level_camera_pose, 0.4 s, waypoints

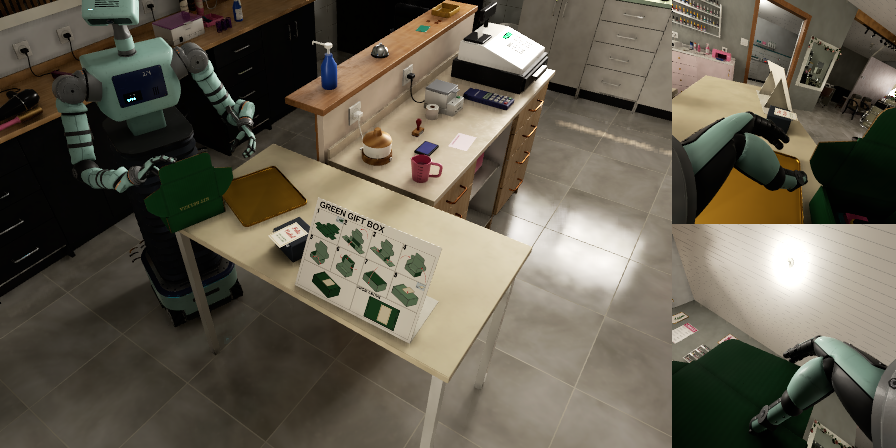R -575 1000 1446, 95 26 -17, 26 -97 -5, 81, tips 12 -11 103, 18 87 105, 3 89 105. L -387 1058 1650, -47 46 -75, -85 0 53, 43, tips 13 -12 105, 17 -68 105, 4 -68 105. Base. Camera 2113, -1 65 76, 100 2 0
R356750612595526483526403495081t500500500i500500500m500500500 L403765662453546425415500553043t500500500i500500500m500500500 B500500500

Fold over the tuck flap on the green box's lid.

R356753612595524482523403496081i500501499 L403765662453546425415500553044
